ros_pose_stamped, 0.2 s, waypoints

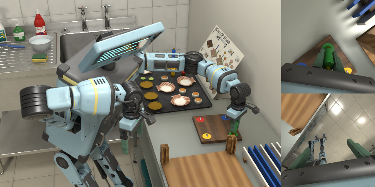R 334 -274 1190, 0 0 -100, 0 -100 0, 110. L 619 244 962, 0 0 -100, -34 -94 0, 23. Base. Camera 807 -1209 2092, -35 76 -55, 91 42 -1
right_pose: {position: {x: 0.3337, y: -0.2745, z: 1.1901}, orientation: {x: 1.000, y: 0.001, z: 0.000, w: 0.001}}
right_gripper: {position: 0.1100}
left_pose: {position: {x: 0.6193, y: 0.2441, z: 0.9621}, orientation: {x: 0.985, y: -0.171, z: 0.001, w: 0.001}}
left_gripper: {position: 0.0235}
base: {forward: 0.0000, left: 0.0000, turn_left: 0.000}

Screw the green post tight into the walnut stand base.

right_pose: {position: {x: 0.3334, y: -0.2745, z: 1.1900}, orientation: {x: 1.000, y: 0.001, z: 0.000, w: 0.001}}
left_pose: {position: {x: 0.6192, y: 0.2443, z: 0.9621}, orientation: {x: 0.985, y: -0.175, z: 0.005, w: 0.003}}
left_gripper: {position: 0.0135}
base: {forward: -0.0001, left: 0.0002, turn_left: 0.000}
